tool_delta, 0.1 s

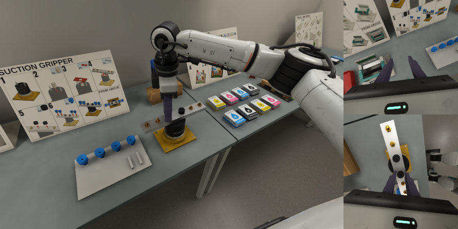R -15 374 394, 0 100 0, 12 0 -99, 30. L -513 310 144, -13 84 53, 97 0 24, 55. Base. Camera 522, 0 69 72, 100 0 0

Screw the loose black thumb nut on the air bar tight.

R500500501500500476507 L500500500 B500500500
